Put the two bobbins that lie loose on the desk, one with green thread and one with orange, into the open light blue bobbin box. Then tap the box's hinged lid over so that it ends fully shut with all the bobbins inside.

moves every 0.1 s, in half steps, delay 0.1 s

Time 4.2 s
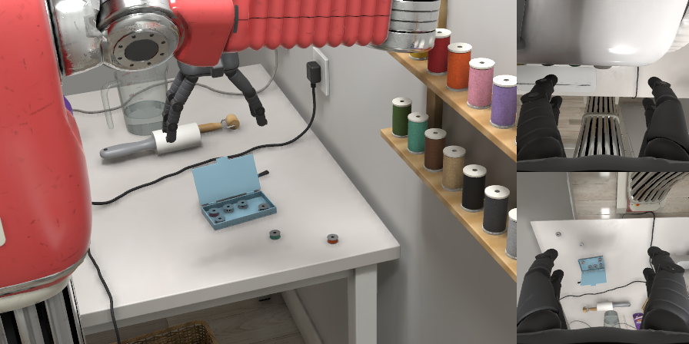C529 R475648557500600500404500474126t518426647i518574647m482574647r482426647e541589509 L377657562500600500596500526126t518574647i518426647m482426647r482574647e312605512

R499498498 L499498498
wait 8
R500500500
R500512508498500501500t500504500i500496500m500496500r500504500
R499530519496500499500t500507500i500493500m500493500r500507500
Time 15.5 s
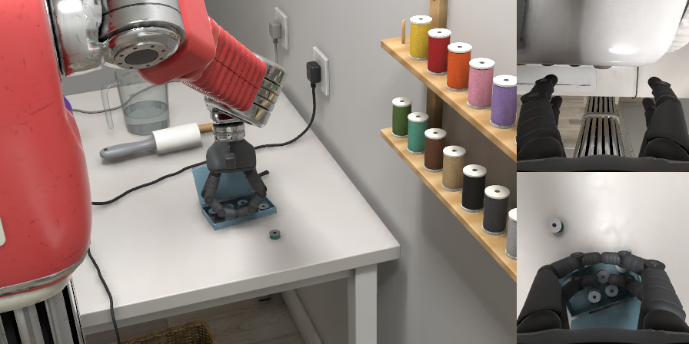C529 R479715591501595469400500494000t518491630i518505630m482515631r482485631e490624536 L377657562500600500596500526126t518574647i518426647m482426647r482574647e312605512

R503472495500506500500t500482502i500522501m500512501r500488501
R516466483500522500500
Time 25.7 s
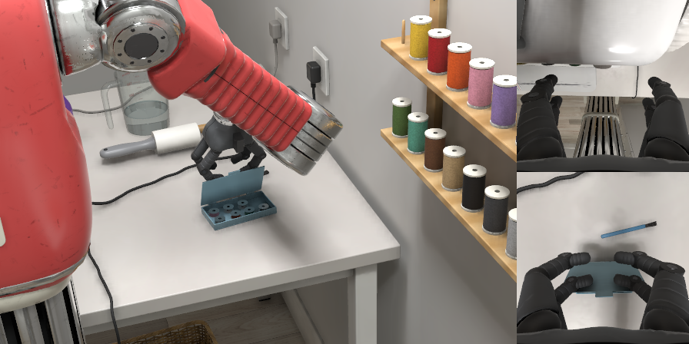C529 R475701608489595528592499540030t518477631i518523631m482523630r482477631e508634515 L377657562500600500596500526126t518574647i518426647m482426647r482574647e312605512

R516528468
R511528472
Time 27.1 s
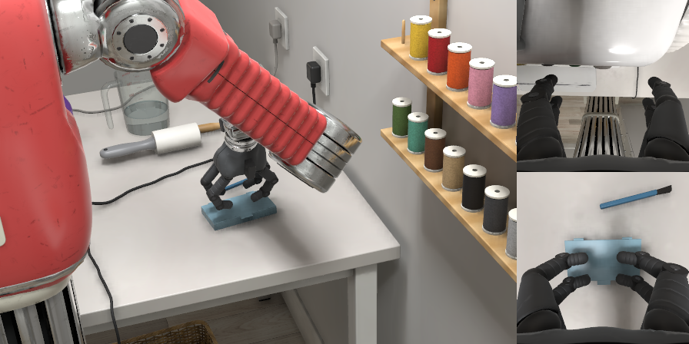C529 R480707599488595528592500540039t518472631i518527631m482528631r482472631e513635507 L377657562500600500596500526126t518574647i518426647m482426647r482574647e312605512

R505404476t500490510i500509510m500511511r500490511
R508404462t500490512i500507511m500509512r500491512
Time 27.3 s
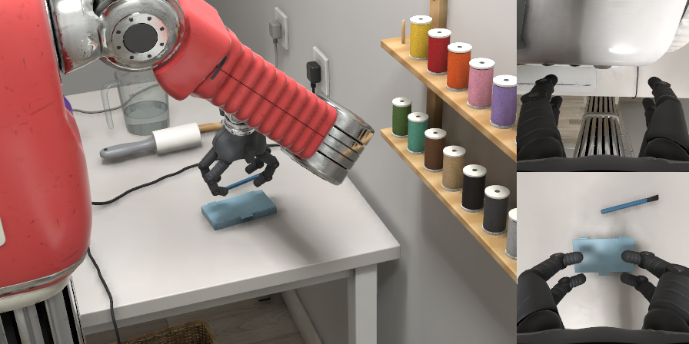C529 R480698597488595529592500540054t518465635i518535635m482536635r482464635e517632506 L377657562500600500596500526126t518574647i518426647m482426647r482574647e312605512

R508420458498500501500t500494508i500507508
R508438464t500496505
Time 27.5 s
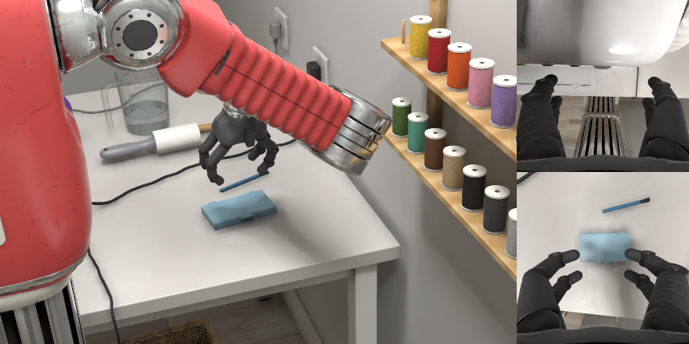C529 R481688593488595529592500539065t518458643i518540642m482542643r482458643e523628503 L377657562500600500596500526126t518574647i518426647m482426647r482574647e312604512

R504466478t500497502m500500501
Rt500500499
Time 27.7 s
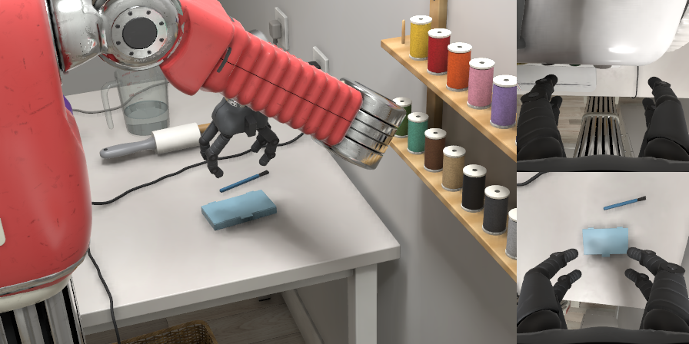C529 R482683590488595528592500539070t518457646i518543645m482543645r482457645e527625501 L377657562500600500596500526126t518574647i518426647m482426647r482574647e312605512

R500496500t500501499
hold
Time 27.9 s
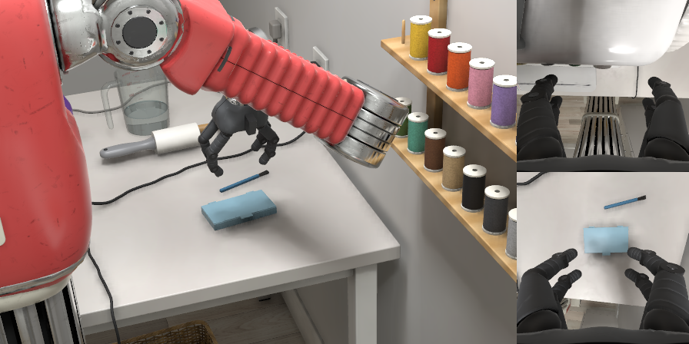C529 R482682589488595528592500540071t518456646i518543645m482543645r482457645e528624501 L377657562500600500596500526126t518574647i518426647m482426647r482574647e312605512

hold
hold
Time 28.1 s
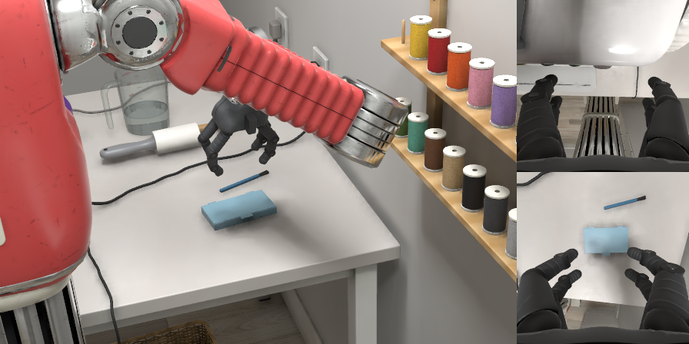C529 R482682589488595528592500540071t518457645i518543645m482543645r482457645e528624501 L377657562500600500596500526126t518574647i518426647m482426647r482574647e312605512

hold
hold
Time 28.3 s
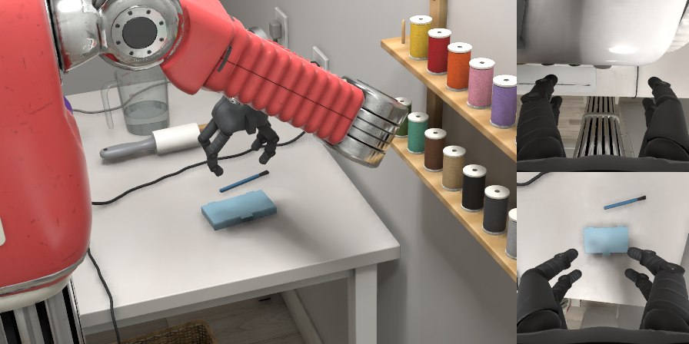C529 R482682589488595528592500540071t518457645i518543645m482543645r482457645e528624501 L377657562500600500596500526126t518574647i518426647m482426647r482574647e312605512

hold
hold
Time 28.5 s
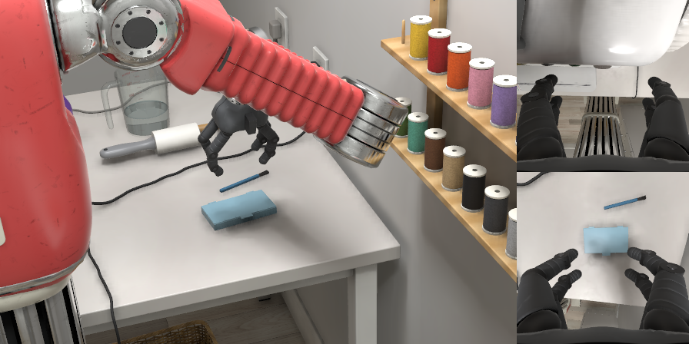C529 R482682589488595528592500540071t518457645i518543645m482543645r482457645e528624501 L377657562500600500596500526126t518574647i518426647m482426647r482574647e312605512

hold
hold
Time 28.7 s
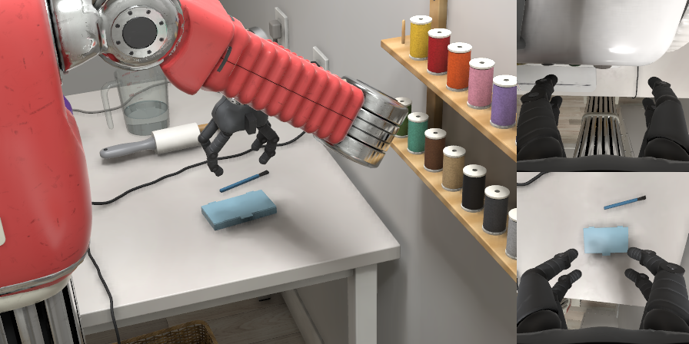C529 R482682589488595528592500540071t518457645i518543645m482543645r482457645e528624501 L377657562500600500596500526126t518574647i518426647m482426647r482574647e312605512

done
